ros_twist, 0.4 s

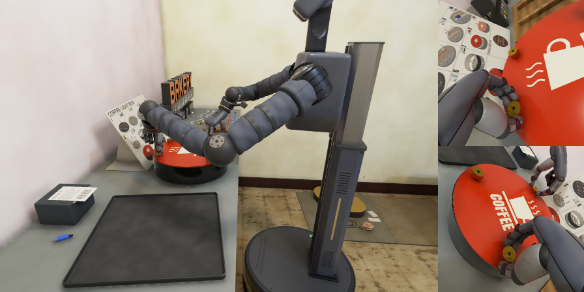R 428 -10 100, 1 0 -100, 65 76 0, 27, tips 17 26 124, 24 67 126, 6 69 125, -10 41 57, -22 41 52. L 615 183 101, 0 -1 -100, -48 88 -1, 26, tips 15 -25 124, 24 -67 125, 6 -66 125, -10 -42 56, -22 -42 52. Base. Camera 134 1036 504, 24 -90 -37, -97 -26 0

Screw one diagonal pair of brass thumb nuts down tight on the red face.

right_twist: {linear: {x: -0.002, y: -0.003, z: 0.001}, angular: {x: 0.01, y: 0.00, z: 1.66}}
right_gripper: {position: 0.029}
right_thumb: {thumb_x: -0.003, thumb_y: -0.001, thumb_z: 0.001}
right_index: {index_x: 0.000, index_y: 0.003, index_z: 0.000}
right_middle: {middle_x: 0.000, middle_y: 0.000, middle_z: 0.000}
right_ring: {ring_x: 0.000, ring_y: -0.003, ring_z: 0.015}
right_little: {little_x: 0.001, little_y: -0.004, little_z: 0.011}
left_twist: {linear: {x: 0.002, y: 0.003, z: 0.000}, angular: {x: 0.00, y: 0.00, z: 1.64}}
left_gripper: {position: 0.025}
left_thumb: {thumb_x: 0.000, thumb_y: 0.000, thumb_z: 0.000}
left_index: {index_x: 0.000, index_y: 0.000, index_z: 0.000}
left_middle: {middle_x: 0.000, middle_y: 0.000, middle_z: 0.000}
left_ring: {ring_x: 0.000, ring_y: 0.000, ring_z: 0.000}
left_little: {little_x: 0.000, little_y: 0.000, little_z: 0.000}
cmd_vel: {linear: {x: 0.000, y: 0.000}, angular: {z: 0.000}}
